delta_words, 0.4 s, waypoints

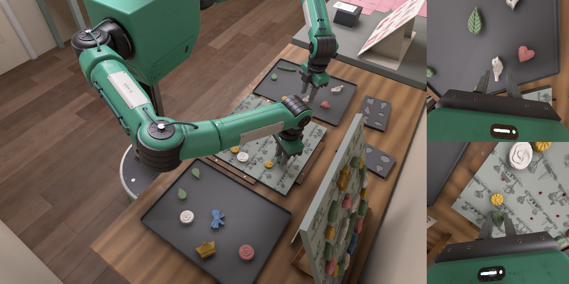R 218 761 555, 0 100 0, -32 0 95, 25. L 369 765 867, 0 100 0, 43 0 -90, 37. Base. Camera 810, 0 77 63, 100 0 0

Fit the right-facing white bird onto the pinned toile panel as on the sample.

R left 1 near 2 tipaway 0 close 25 L tipaway 0 open 1 B500500499
